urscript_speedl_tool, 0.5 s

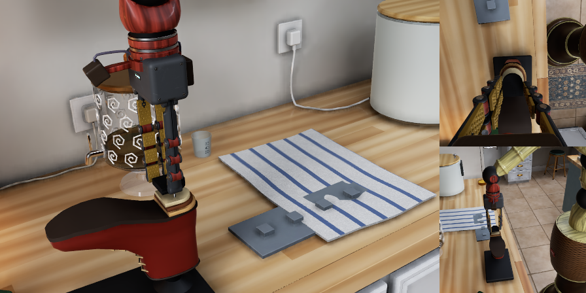R -93 368 689, 0 100 0, 47 0 -88, 37. Camera 589, -2 43 90, 100 5 0

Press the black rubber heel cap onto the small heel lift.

speedl(in_tool([0.005, 0.001, 0.002, 0.00, 0.00, 0.00]), a=5)
rq_move(210)
